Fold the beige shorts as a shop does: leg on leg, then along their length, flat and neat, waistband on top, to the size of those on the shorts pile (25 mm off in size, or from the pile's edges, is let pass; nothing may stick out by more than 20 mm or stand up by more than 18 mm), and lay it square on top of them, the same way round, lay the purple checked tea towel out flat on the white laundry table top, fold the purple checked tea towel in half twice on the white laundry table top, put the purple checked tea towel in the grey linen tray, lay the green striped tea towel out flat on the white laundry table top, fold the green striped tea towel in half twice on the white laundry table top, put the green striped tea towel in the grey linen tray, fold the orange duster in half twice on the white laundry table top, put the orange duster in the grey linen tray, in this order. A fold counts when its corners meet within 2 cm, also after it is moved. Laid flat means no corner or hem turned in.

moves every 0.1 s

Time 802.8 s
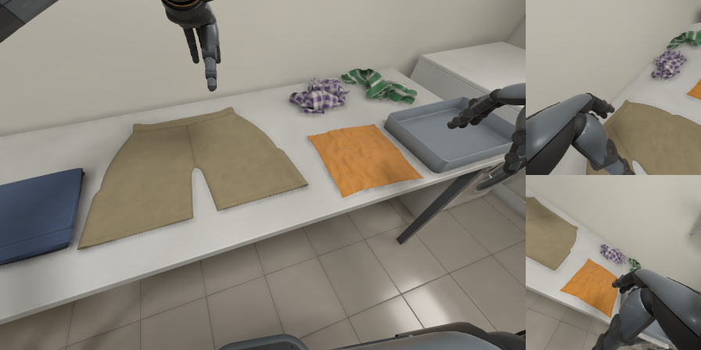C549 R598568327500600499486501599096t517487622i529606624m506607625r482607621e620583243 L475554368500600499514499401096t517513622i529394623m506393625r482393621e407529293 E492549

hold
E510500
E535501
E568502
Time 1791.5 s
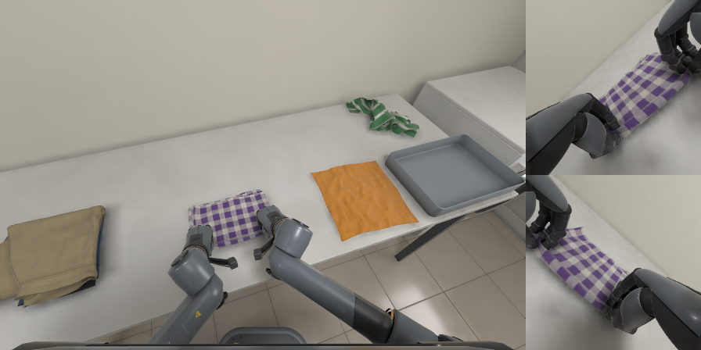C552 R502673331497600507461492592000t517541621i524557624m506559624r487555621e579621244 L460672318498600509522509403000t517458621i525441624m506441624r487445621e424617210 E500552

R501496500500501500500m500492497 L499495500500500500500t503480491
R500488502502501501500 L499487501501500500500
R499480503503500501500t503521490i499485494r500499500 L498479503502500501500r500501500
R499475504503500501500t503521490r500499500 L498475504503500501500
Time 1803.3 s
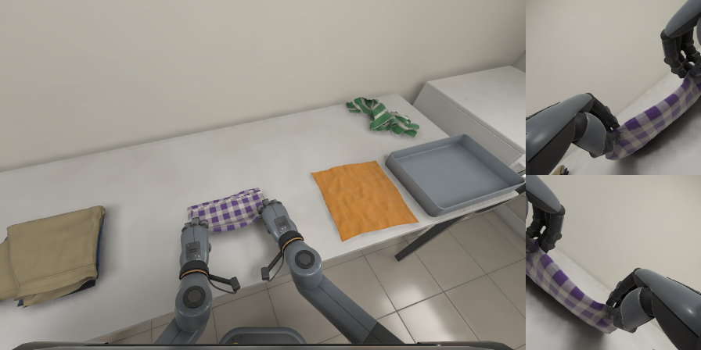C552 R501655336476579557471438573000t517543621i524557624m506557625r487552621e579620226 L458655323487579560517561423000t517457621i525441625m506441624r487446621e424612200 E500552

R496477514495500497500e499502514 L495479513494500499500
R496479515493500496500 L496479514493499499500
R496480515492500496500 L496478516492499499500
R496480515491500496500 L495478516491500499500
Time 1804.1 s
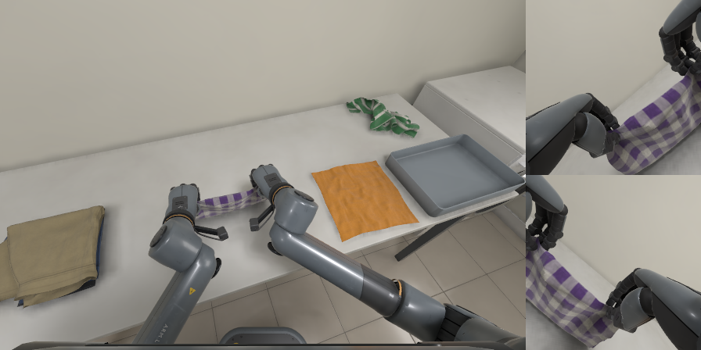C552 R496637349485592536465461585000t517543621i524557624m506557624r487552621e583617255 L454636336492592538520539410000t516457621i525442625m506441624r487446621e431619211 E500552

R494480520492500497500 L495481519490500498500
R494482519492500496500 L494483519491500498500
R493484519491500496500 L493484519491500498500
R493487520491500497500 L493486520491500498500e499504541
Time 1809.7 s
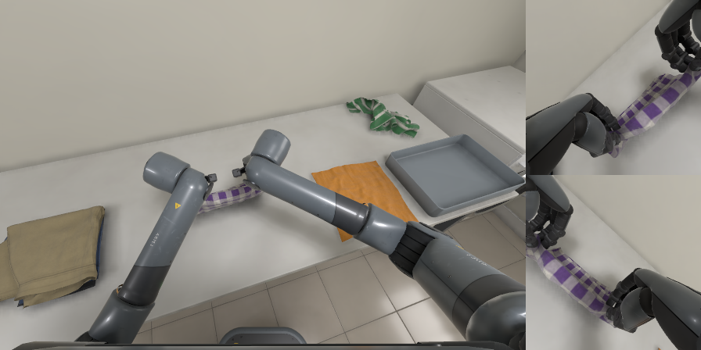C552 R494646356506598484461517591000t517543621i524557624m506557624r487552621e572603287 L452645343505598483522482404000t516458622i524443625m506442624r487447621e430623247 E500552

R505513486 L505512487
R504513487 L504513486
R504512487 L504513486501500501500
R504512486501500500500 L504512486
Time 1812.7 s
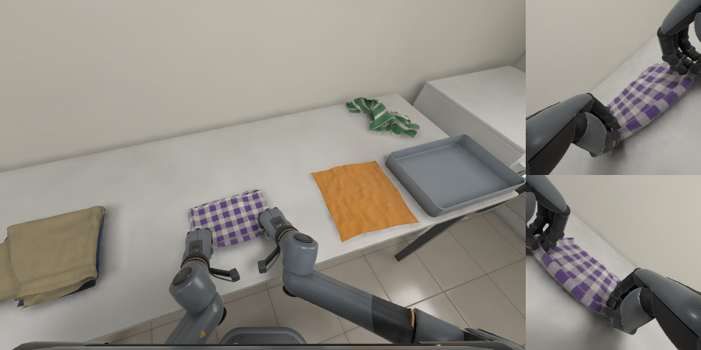C552 R502669330490597524462474589005t517537623i525559624m506560624r486559621e590616246 L460669317495597525522525406000t516458622i524442625m506441624r487447621e431614201 E500552

R500499499t500489501i501508500m500507500r499507500
Rt500493500i501507500m500506500
Ri500503500
hold
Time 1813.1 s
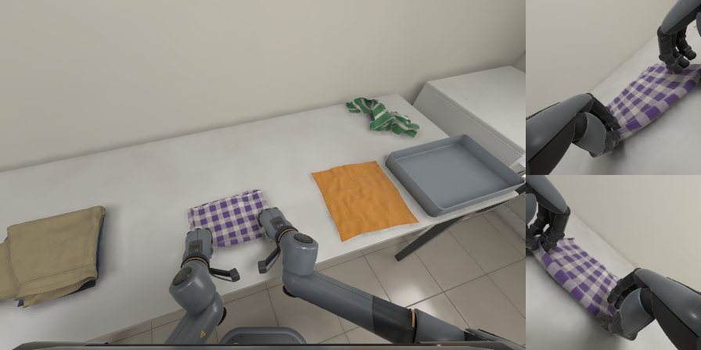C552 R502669329490597524462474589023t517527623i525567625m506566624r486566621e590616246 L460669317495597525522525406000t516458622i524442625m506441624r487447621e431614201 E500552

Rt500499500i500501500m500502500r500502500
Rt500498500i500501500r500502500
hold
Rt500499500i500501500
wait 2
R506497497i500501500r500501500
R512494494t500499500i500502500m500501500r500502500
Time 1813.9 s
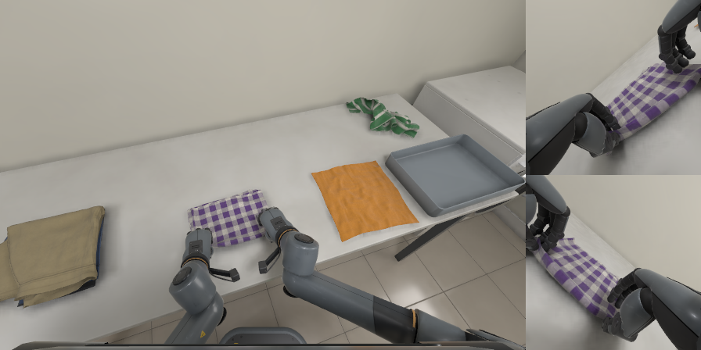C552 R503668329490597524462474589026t517525623i525568624m506568625r486568621e591615245 L460669317495597525522525406000t516458622i524442625m506441624r487447621e431614201 E500552

R518490492
R522488492t500498500i500502500m500502500r500502500 L500499500
R523487495t500498500m500502500
R522487499499500501500t500497500i500502500m500503500r500502500e521485498 L500498500
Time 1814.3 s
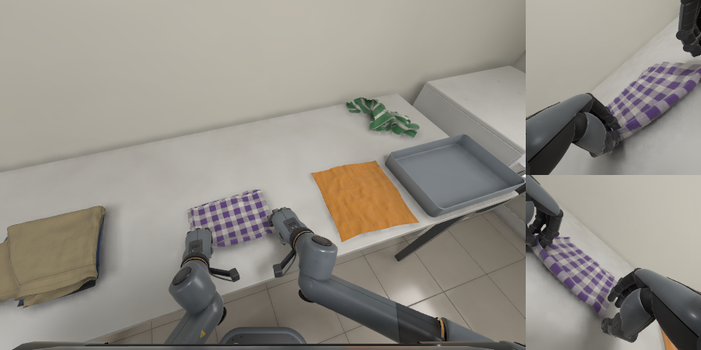C552 R512664326490597524462474589030t517524623i526570624m506570625r485571621e599610241 L460669317495597525522525406000t516458622i524442625m506441624r487447621e431614201 E500552

R522488504496501504500e522482503 L500497502500500499500
R522488509494501507500t500497500i500502500m500503500r500503500 L500495504499500498500
R521488512494501509500i500502500r500502500 L500492507499501498500
R520487514494501510500t500497500i500503500m500502500r500503500 L501489509499501497500
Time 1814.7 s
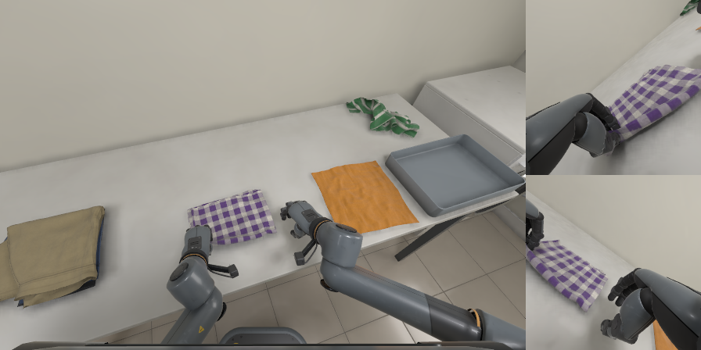C552 R521658329481597517466477591035t517521623i526572625m506573625r485573621e608602243 L460666318497597524522524405000t516458622i524442625m506441624r487447621e430615202 E500552

R520487516493501509500i500502500 L502486512499500497500
R519488518493500509500t500498500i500502500m500502500r500502500 L502484515499500497500
R517490519494500508500 L502485515499500498500
R514491519495501507500t500498500i500501500r500501500 L502486514499500498500
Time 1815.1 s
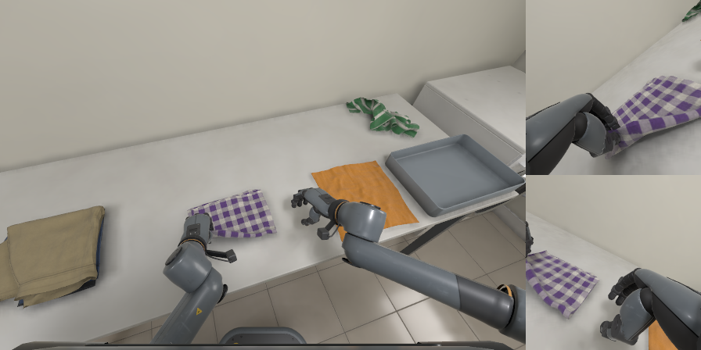C552 R529653336468594508469482593039t517519623i526575625m506575625r485575621e615592249 L461660324502597523522522405000t516458622i524442625m506441624r487447621e430617207 E500552

R510493515496501505500i500501500 L501489511
R507495511497500504500 L500492507500500499500
R503497506499500502500 L500495504
hold
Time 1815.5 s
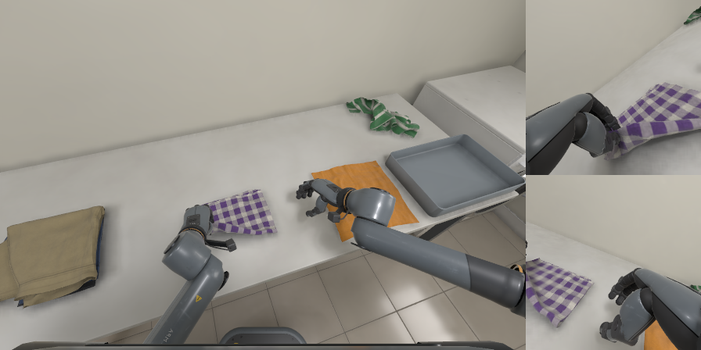C552 R533651341462592504471484594041t517518623i526576625m506575625r485576621e618586253 L461656328503597522523521405000t516458622i524442625m506441624r487447621e430619211 E500552

R500500500
hold
hold
R500497500 L500497500e496497501
R500491500e501490501 L500492500e496492501
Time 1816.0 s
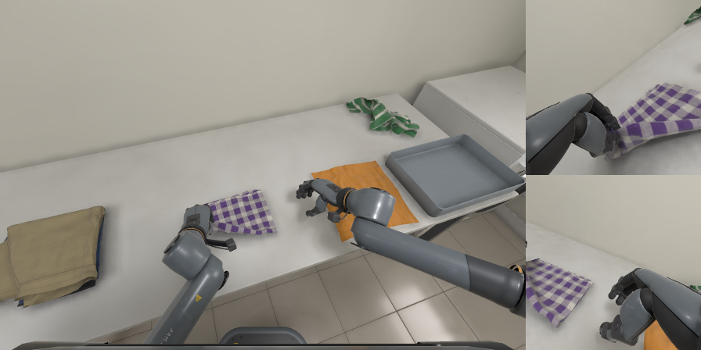C552 R533651341462593504471484594041t517518623i526576625m506575625r485576621e617587253 L461656328503597522523521405000t516458622i524442625m506441624r487447621e430619211 E500552

R500485500e501484501 L500486500e499485500
R499481499e500481500 L500481500e500481500
R500477499e501478500 L500476499e500479500
R500474500e502476501 L500473499e500480500
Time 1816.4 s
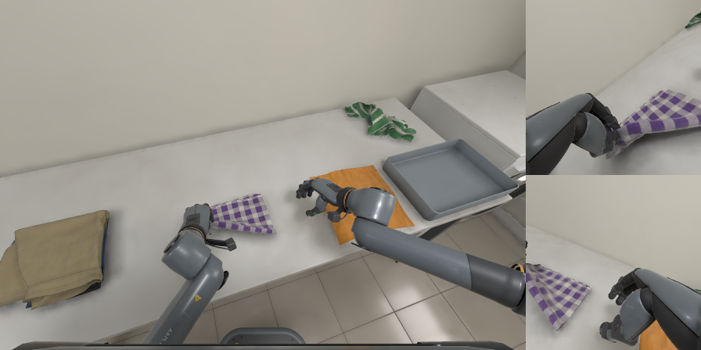C552 R533650341462593504471484594041t517518623i526576625m506575625r485576621e618586253 L461655328503597522523521405000t516458622i524442625m506442624r487447621e429619211 E500552

R500476500e501478501 L500476500e500480500
R500480500e500480500 L500480500e500480501
R500482500e499481500 L500482500e500480500
R500481500e500481500 L500481500e500480500
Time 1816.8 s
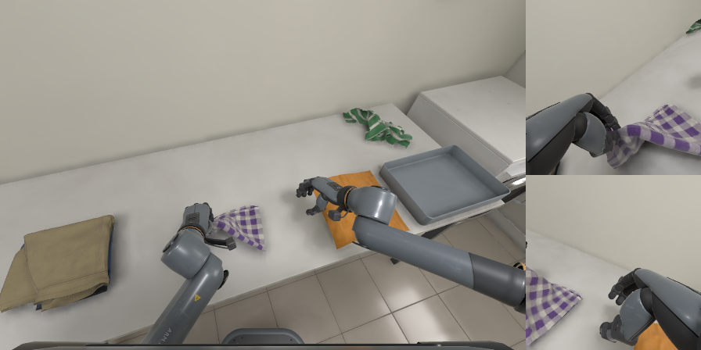C552 R532649341462593504471484594042t517517623i526576625m506575625r485576621e618585253 L461654328503597522523521405000t516458622i524442625m506442624r487447621e429619211 E500552

R500480500e500480500 L500479500e500480500
R500480500e500479500 L500479500e500480500
R501479500e500479500 L500479500e500479500
R501480500e500479499 L500480500e500479500
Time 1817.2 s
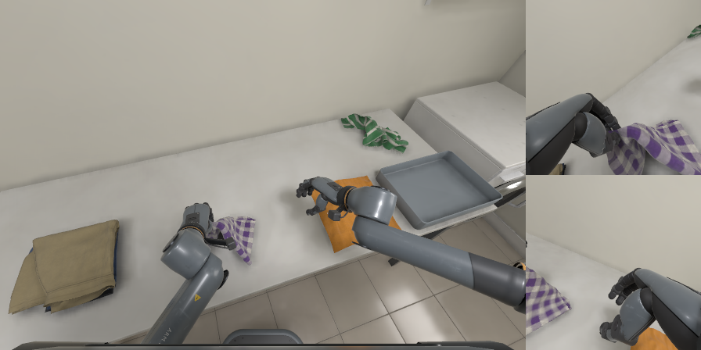C552 R533649341462593504471484594042t517517623i526576625m506575625r485576621e618585253 L461654328503597522523521405000t516458622i524442625m506442624r487447621e429619211 E500552

R500481500e500480500 L500480500e500479500
R499480500e500480500 L500479500e500479500
R499478500e500479500 L500478500e500479500
R500479499e500479500 L500479500e500479500
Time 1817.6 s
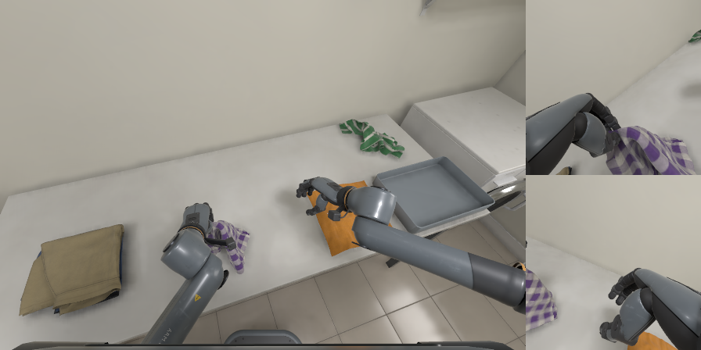C552 R532649341462593504471484594042t517517623i526576625m506575625r485576621e618585253 L461654328503597522523521405000t516458622i524442625m506442624r487447621e429619211 E500552

R500480500e500479500 L500480500e500479500
R500483500e499481499 L500483500e500479500
R500487500e498485499 L500487500e500481499
R500493500 L499493500e500489499
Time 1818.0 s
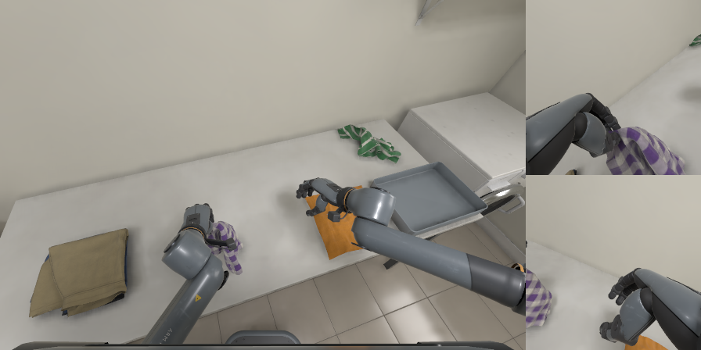C552 R533651341462593504471484594042t517517623i526576625m506575625r485576621e618586253 L462656328503597522523521405000t516458622i524442625m506442624r487447621e429619211 E500552

hold
L500499500
hold
hold
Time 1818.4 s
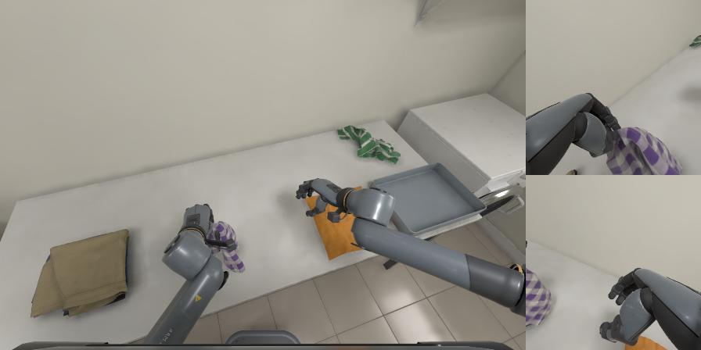C552 R533651341462593504471484594042t517517623i526576625m506575625r485576621e618586253 L461656328503597522523521405000t516458622i524442625m506442624r487447621e430619211 E500552

R500499499
hold
hold
hold
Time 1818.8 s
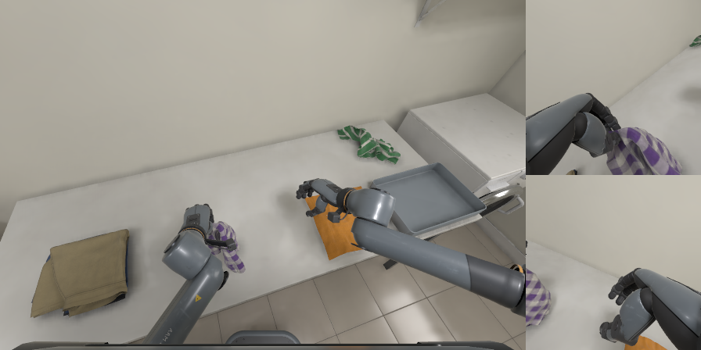C552 R533651341462593504471484594042t517517623i526576625m506575625r485576621e618586253 L461656328503597522523521405000t516458622i524442625m506442624r487447621e430619211 E500552

hold
hold
hold
hold
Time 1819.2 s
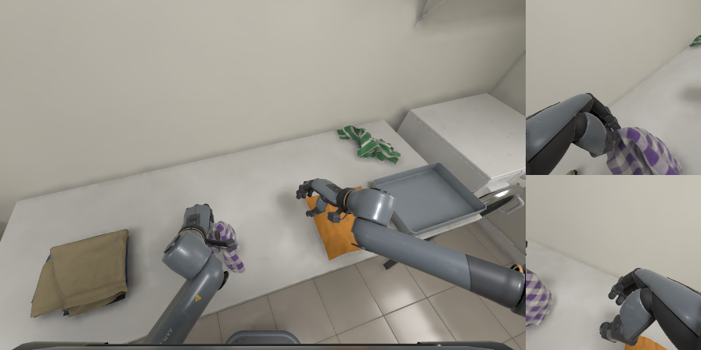C552 R533651341462593504471484594042t517517623i526576625m506575625r485576621e618586253 L461656328503597522523521405000t516458622i524442625m506442624r487447621e430619211 E500552

R498499501499500502500 L500493501500501499500
R497498502499500503500 L500486504499501497500
R495497503498501505500 L499478507499501496500
R493496504497501506500 L499472508499502495500
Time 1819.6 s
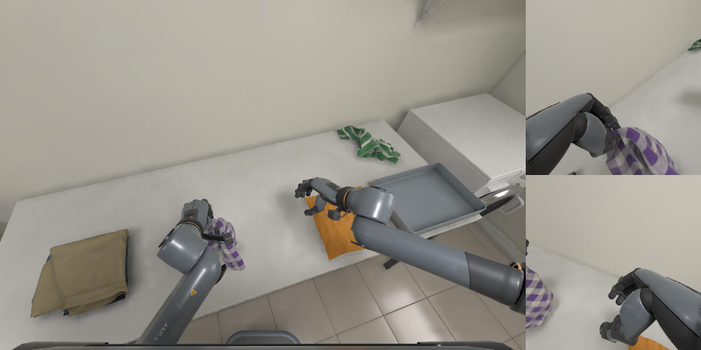C552 R531650342459591503472484595042t517517623i526576625m506575625r485576621e617586254 L461652329506597521522519404000t516458622i524442625m506442624r487447621e429619213 E500552

R493496504497501507500 L500470508498502495500
R493496504497501507500 L500470509498502495500
R493496503497501507500 L500470509499502495500e493503518
R493496503497501507500 L500469509499503494500
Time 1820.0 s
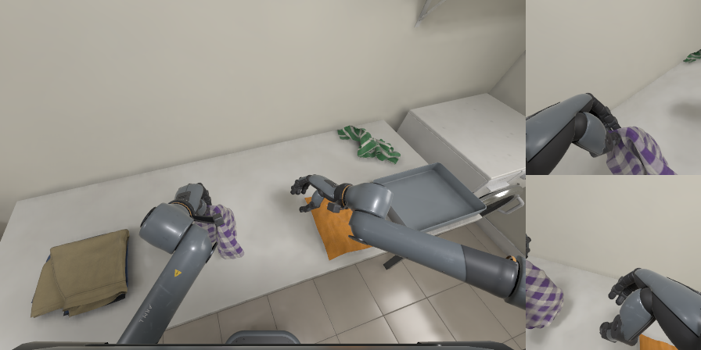C552 R527648343449586499475486596042t517517623i526576625m506575625r485576621e617586256 L462637333515597519520516403000t516458622i524442625m506442624r487447621e427621220 E500552

R493496504497501507500 L499470509499502494500
R493496504497501507500 L499470508499502495500
R493496504497501507500 L499470508499502495500
R493496504497501507500 L500470509499502495500
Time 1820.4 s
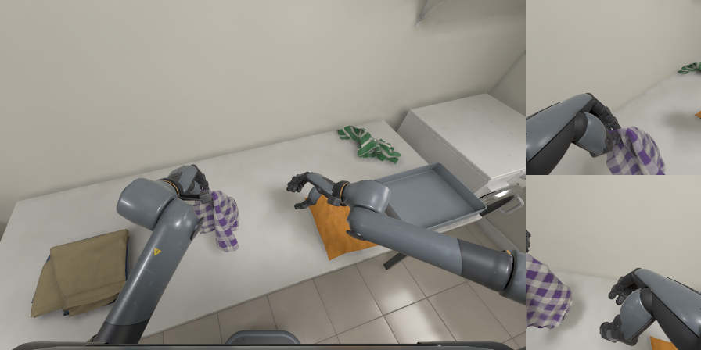C552 R524646345440580496478488597042t517517623i526576625m506575625r485576621e616586259 L462624337524596517518513402000t516458622i524442625m506442624r487447621e426622229 E500552

R493497503497501507500 L500470509498502495500
R493497503497501506500 L500469509498502494500
R492496504497501506500 L499470509499502494500
R492496504497501507500 L499470509499502495500
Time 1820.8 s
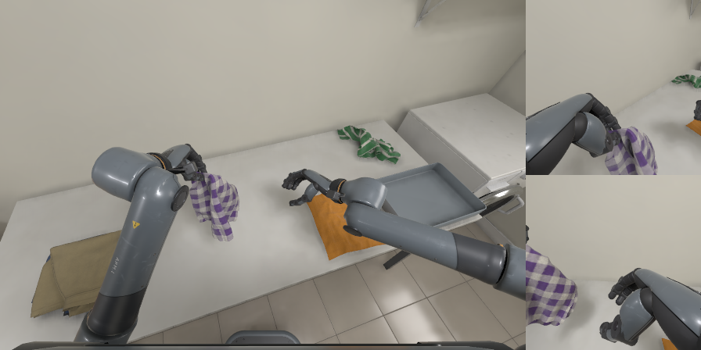C552 R520645346432573493481491598042t517517623i526576625m506575625r485576621e615586262 L462611341533594513515509402000t516458622i524442625m506442624r487447621e427623242 E500552

R493496503497501507500 L500470509499502495500
R493496504497501507500 L500470508499503495500
R493497504497501507500 L500470508499503495500
R493497503497501507500 L500470509499502494500
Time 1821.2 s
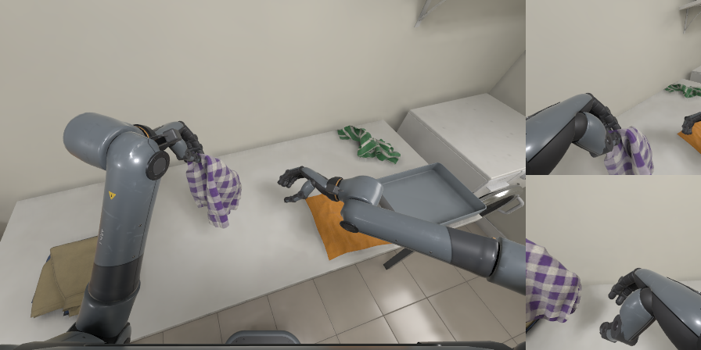C552 R517643348424565491483493598042t517517623i526576625m506575625r485576621e614586265 L462597344540591510512506401000t516458622i524443625m506442624r487447621e429621255 E500552

R493497503497501507500 L499470509499502494500
R493496504497501507500 L499470509499502495500
R492496504497501507500 L500470509499502495500e497487530
R492496503497501507500 L500470509499502495500e487484528
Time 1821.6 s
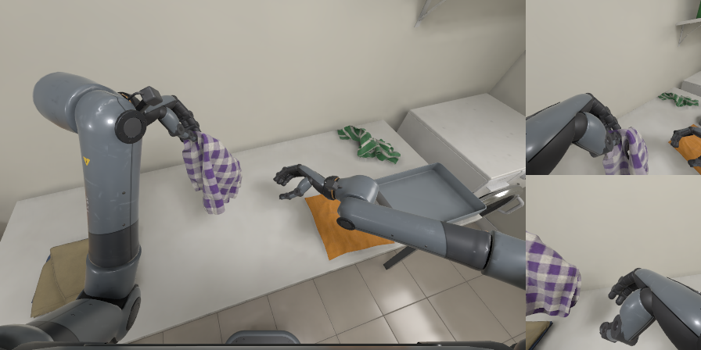C552 R513641350417555490485496599042t517517623i526576625m506575625r485576621e613585268 L462584348548588507509503400000t516458622i524443625m506442624r487447621e430617269 E500552

R492497503497501507500 L499470509499502494500e485483526
R493497503497501506500 L498471508499502494500e483482524
R493497503498500506500 L499473507499502495500e482481520
R494497503498500505500 L500477507499501496500e483482515
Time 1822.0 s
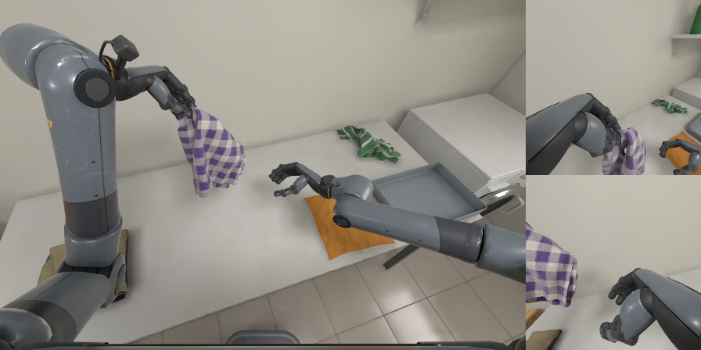C552 R510639351412546488486499599042t517517623i526576625m506575625r485576621e612584272 L462571352555584504506501400000t516458622i524443625m506442624r487447621e423608280 E500552

R496498502498501504500 L500483505500501497500e487487510
R498499501499501503500 L500488503500501498500e491491507
L500493501e496495504
L500497500500500499500e499499501
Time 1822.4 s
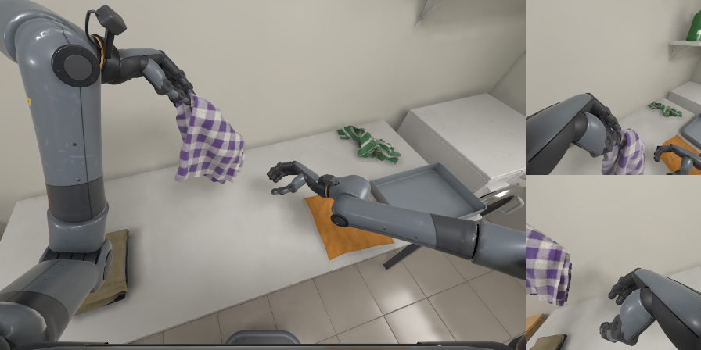C552 R509639352410542488487500599042t517517623i526576625m506575625r485576621e611584273 L463566353557582502504500400000t516458622i524443625m506442624r487447621e419604283 E500552

R500500499
hold
hold
hold
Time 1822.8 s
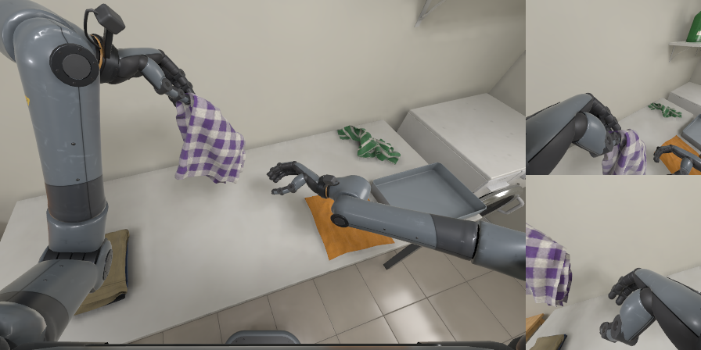C552 R509638352410542488487500599042t517517623i526576625m506575625r485576621e611584273 L462566353558582502504500400000t516458622i524443625m506442624r487447621e418604283 E500552

hold
hold
hold
hold
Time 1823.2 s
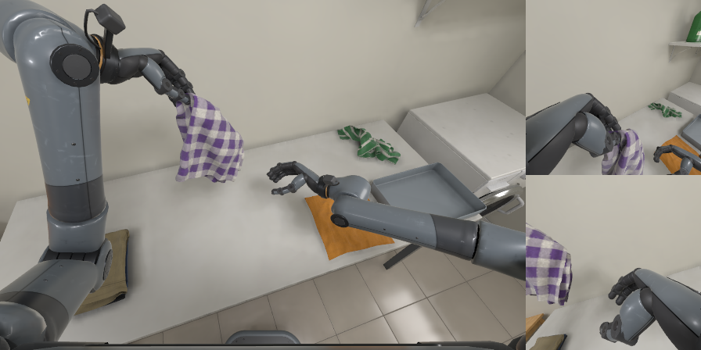C552 R509639352410542488487500599042t517517623i526576625m506575625r485576621e611584273 L462566353558582502504500400000t516458622i524443625m506442624r487447621e418604283 E500552

hold
hold
hold
hold
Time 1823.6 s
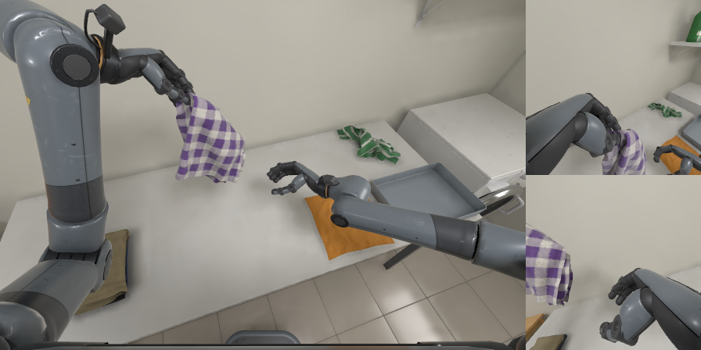C552 R509639352410542488487500599042t517517623i526576625m506575625r485576621e611584273 L462566353558582502504500400000t516458622i524443625m506442624r487447621e419604283 E500552

hold
hold
hold
hold
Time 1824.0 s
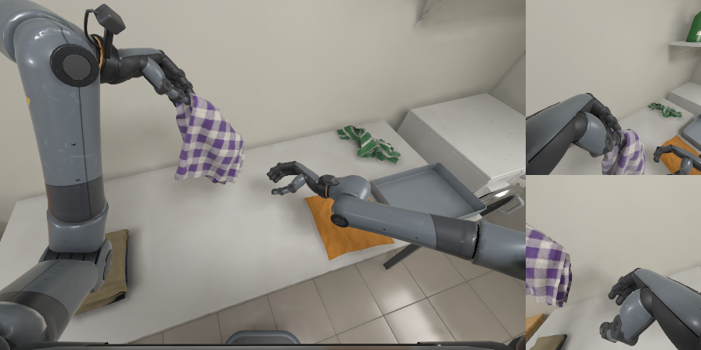C552 R509639352410542488487500599042t517517623i526576625m506575625r485576621e611584273 L462566353558582502504500400000t516458622i524443625m506442624r487447621e419604283 E500552

hold
hold
hold
hold
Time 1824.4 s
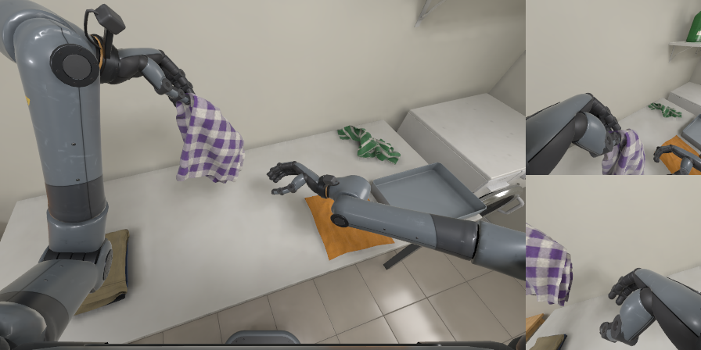C552 R509639352410542488487500599042t517517623i526576625m506575625r485576621e611584273 L462566353558582502504500400000t516458622i524443625m506442624r487447621e419604283 E500552

hold
hold
hold
hold
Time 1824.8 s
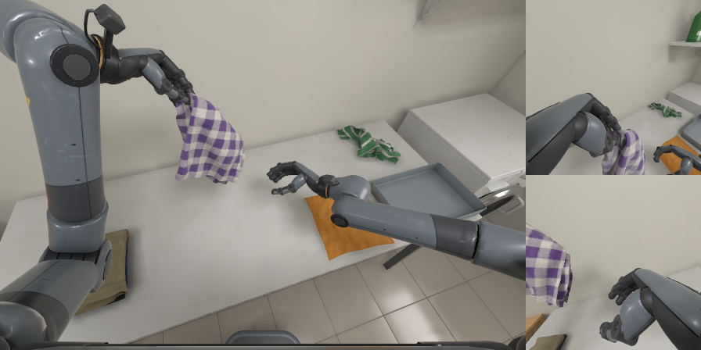C552 R509639352410542488487500599042t517517623i526576625m506575625r485576621e611584273 L462566353558582502504500400000t516458622i524443625m506442624r487447621e419604283 E500552

hold
hold
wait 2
R495498504499498501500t500501500i500499500
R492496510499497503500t500502500i500498500m500499500r500498500
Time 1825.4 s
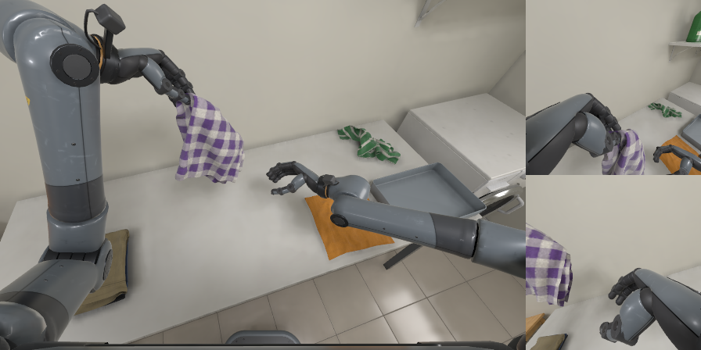C552 R508639352410542488487500599042t517517623i526576625m506575625r485576621e610583275 L462566353557582502504500400000t516458622i524443625m506442624r487447621e418604283 E500552

R489493518499496505500t500504500
R487493522498495506500t500502500m500498500r500498500
R486491524499494506500t500503500i500499500
R486491522499493505500t501506499i500496499m500498499r500498500
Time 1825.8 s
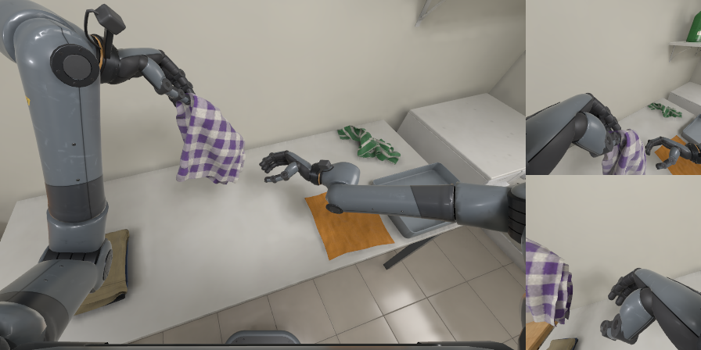C552 R502635361408534479478500598037t517520623i526574625m506574625r485574621e602573291 L462566353557582502504500400000t516458622i524443625m506442624r487447621e419604283 E500552

R487492520498494505500t500501500i500499500m500499500
R488493517499495505500t500504500i500497500m500498500
R491495512499497503500t500498501i500501501m500500501
R494496508499498502500t500504500i500498500m500499500
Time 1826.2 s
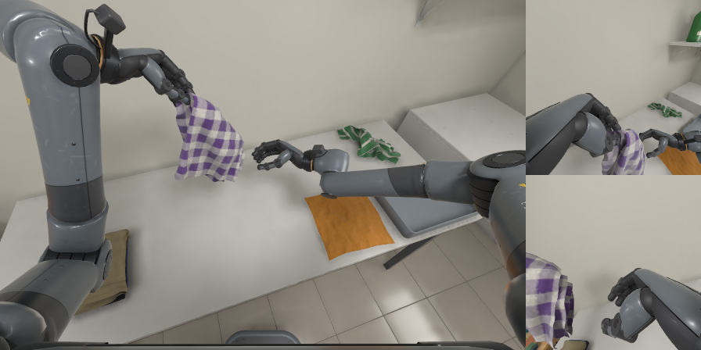C552 R497632368408527471470501596031t517524623i526571625m506572625r485572621e592570300 L462566353557582502504500400000t516458622i524443625m506442624r487447621e419604283 E500552

R498498504t500498500i500501500
hold
Ri500501500
hold
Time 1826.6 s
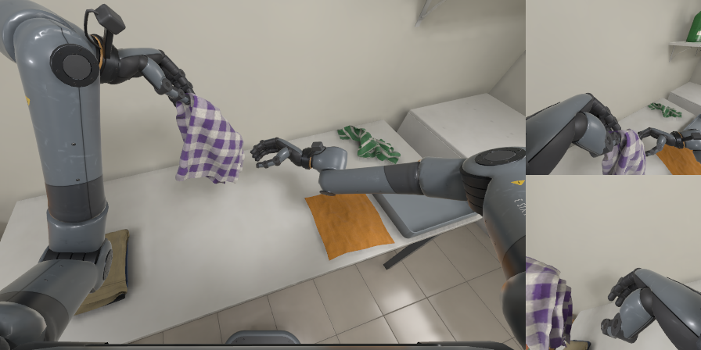C552 R496631369408526470470501595033t517522623i526572625m506572624r485572621e591570301 L462566353557582502504500400000t516458622i524443625m506442624r487447621e419604283 E500552

R500500500
hold
hold
hold
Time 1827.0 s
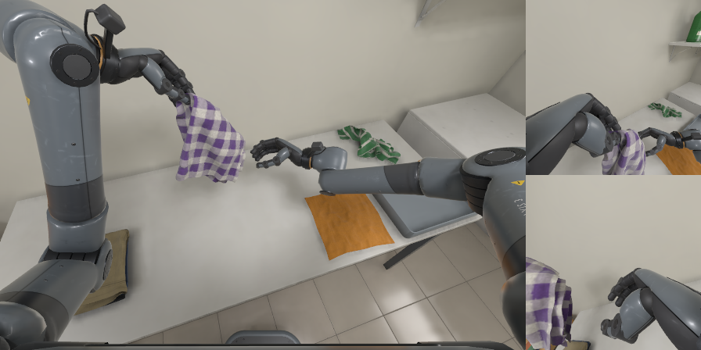C552 R497631369408526471470501595033t517522623i526572625m506572624r485572621e591570301 L462566353558582502504500400000t516458622i524443625m506442624r487447621e419604283 E500552

hold
hold
hold
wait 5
R500500498498500501500
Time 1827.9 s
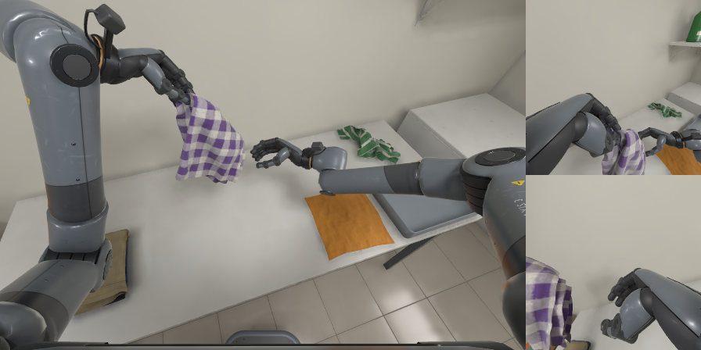C552 R496631369408526471470501595033t517522623i526572625m506572624r485572621e591570301 L462566353558582502504500400000t516458622i524443625m506442624r487447621e419604283 E500552

R500499497494501501500
R500499496490501501500
R499499495488501502500
R497499493487501502500
